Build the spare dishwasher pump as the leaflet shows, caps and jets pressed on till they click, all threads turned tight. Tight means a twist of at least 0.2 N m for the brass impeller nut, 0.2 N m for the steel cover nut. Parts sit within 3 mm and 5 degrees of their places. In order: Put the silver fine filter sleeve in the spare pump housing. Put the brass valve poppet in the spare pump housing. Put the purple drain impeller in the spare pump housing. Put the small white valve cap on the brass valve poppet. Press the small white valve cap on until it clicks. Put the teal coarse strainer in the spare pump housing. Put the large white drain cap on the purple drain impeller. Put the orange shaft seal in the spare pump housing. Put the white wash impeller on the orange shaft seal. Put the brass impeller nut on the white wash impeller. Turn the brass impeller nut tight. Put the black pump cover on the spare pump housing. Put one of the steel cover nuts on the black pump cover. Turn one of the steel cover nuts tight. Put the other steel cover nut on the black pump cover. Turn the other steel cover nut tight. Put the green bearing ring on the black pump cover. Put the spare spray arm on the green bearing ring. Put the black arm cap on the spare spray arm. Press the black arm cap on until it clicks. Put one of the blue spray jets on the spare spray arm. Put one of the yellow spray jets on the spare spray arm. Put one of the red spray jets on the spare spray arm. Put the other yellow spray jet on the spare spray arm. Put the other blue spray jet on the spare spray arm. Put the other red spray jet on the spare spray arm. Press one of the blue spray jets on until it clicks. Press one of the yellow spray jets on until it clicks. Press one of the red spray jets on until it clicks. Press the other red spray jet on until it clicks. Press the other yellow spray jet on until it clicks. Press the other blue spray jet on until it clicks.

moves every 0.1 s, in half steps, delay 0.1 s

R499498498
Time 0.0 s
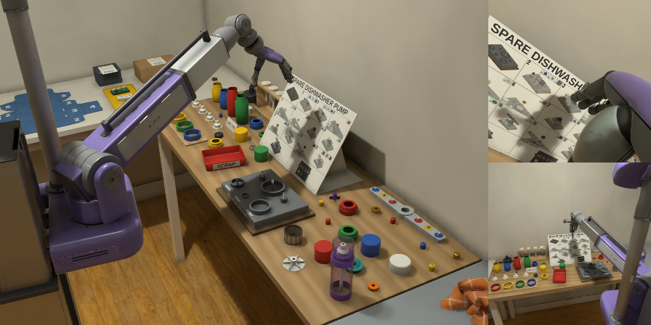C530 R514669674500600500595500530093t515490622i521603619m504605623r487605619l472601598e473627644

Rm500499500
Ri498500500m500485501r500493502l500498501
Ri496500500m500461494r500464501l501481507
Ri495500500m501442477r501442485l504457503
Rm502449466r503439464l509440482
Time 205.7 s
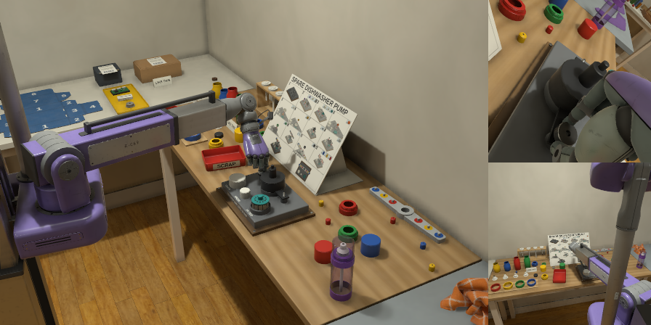C530 R503736640502600500517500401004t516529622i516564623m507533570r492528565l483531557e476684652

R498498498499498504500t501499500i500499500r500500499l501500500
R497498497500454502500t501499500i500499500r500500499l501500500
R498498498500420502500t501499500i499500500r501500500l500500501
R498498498500402500500t501495500i500504501
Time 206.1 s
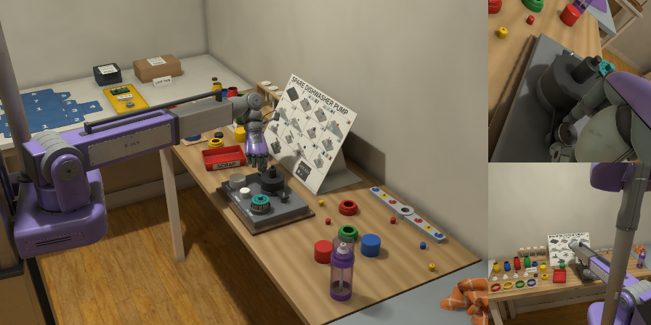C530 R503736640500600500526500403006t516528622i516566623m507533570r492528565l484531556e471684649

R498498498500396500500t500494500i500507500m500500506r500500503l499500505
R497498497500394500500t499496500m500501506r499502507l500499507
R498498498500394500500i499503500m500502508r499502507l499501507
R498498498502394500500t499501500m500501504r499501505l500500507
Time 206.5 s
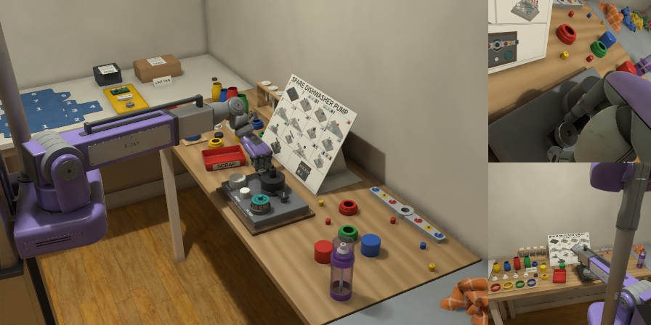C530 R503736640500600499584500445015t516523622i516572623m507533575r492529570l483530562e457684635

R498498498502394500500t499501500i500499500m499500507r500501503
R499498496502394498500m499501507r500501503l500500505
R499498496502396498500m499502507r500501503l500501502
R499498496502394500500m500501503r500501503l500501502
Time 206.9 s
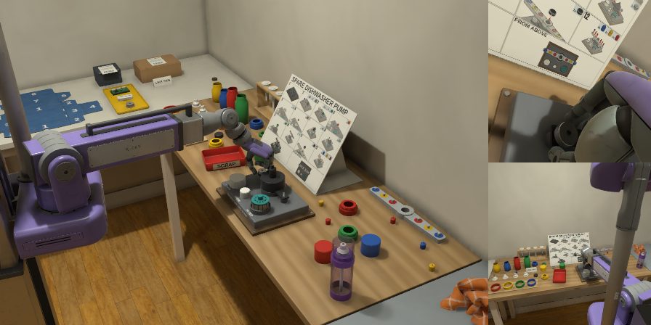C530 R503736641500600499599501516014t515524622i515572623m506534584r492531576l482531568e456683618

R501498496502394500500m500501502l500501502
R501498496504394501500t500503500i500493499m500501501l500501503
R500498498504394501500t500505500i500491499
R500496498504402501500i500493499
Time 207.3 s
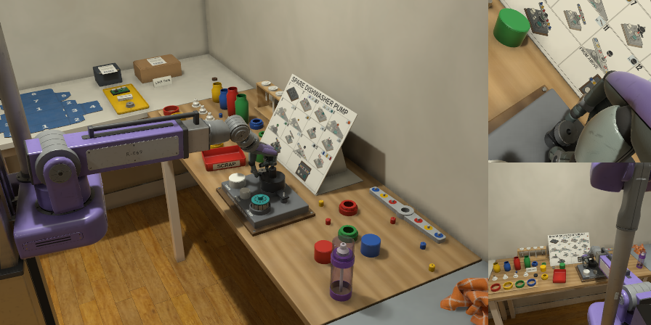C530 R503736640500600498563501578012t515525622i515568623m506536586r492532578l482532570e468684606

R500496498504422501500t500504500i500502500
R500496498504448501500t500504500
R500496498502474502500t499505498i501495499m500500499r500499499l500500499
Rt499512496i502486498m500498496r500499496l501500497
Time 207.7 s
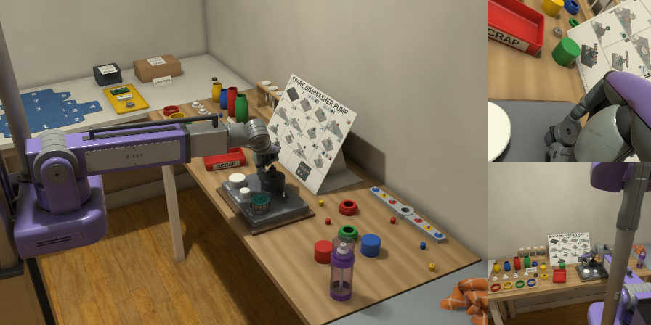C530 R503736640501600500520500598010t518527622i515568623m506536587r492532578l482532571e478684604

R500498500t499518494i503480496l502499496
Rm500498496r500499496l502499496
Rt498518494i503481495m501498496r500499496l502499496
R503498497500510500500m501498496r500499496l501499496
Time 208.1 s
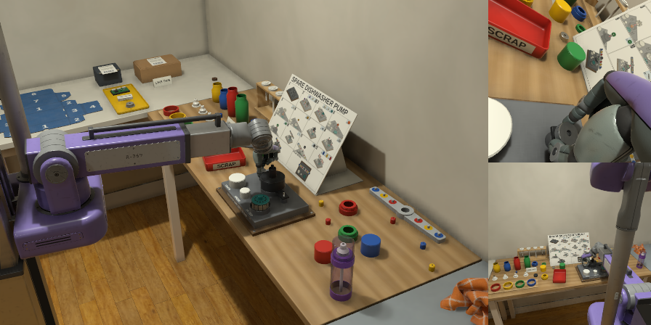C530 R503736641500600500518500598004t519530622i516564623m506534582r492530574l483531566e478684604

R503498497500530500500m500499496r500499496l501499496
R501498496500558500500m500499496r500499496l501499496
R501498496500582498500m500499496r500499496
R501498496500598498500i501481495m500499496r500499496l500500498
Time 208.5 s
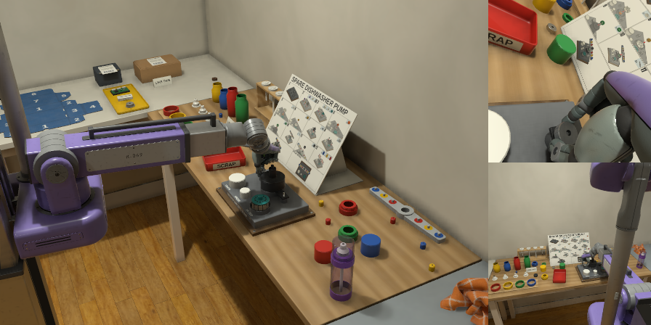C530 R503736641499600499544501590003t518531622i517565623m507533577r492529570l484530561e469684606

R501498496500606498500m500499496r500499496
R501498496500608498500
R501498496500606498500t500517494m500500497r500500496l500501499
R501498496500606498500
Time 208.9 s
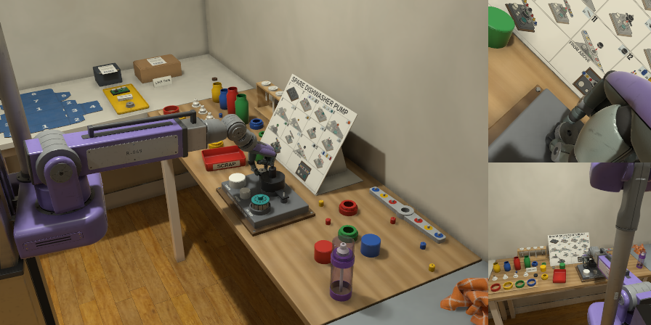C530 R503736641499600500593501537002t518531622i516564623m507532573r492528567l483530559e456683616

R499498496500606500500
R499498496498606500500i502482495m500501498r499501498l501501499
R499498496498606500500
R499498496498606500500
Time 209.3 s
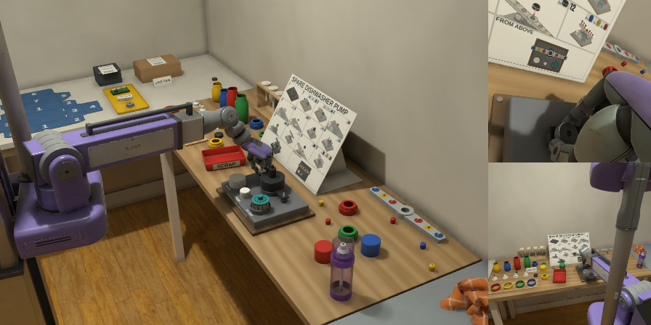C530 R503736641500600501594500465002t519531622i516564623m507532571r492529565l483531557e457684634

R499498496500606500500
R498498498500606502500
R497498497500606502500
R497498497498594502500t499509497i501491498r500500499
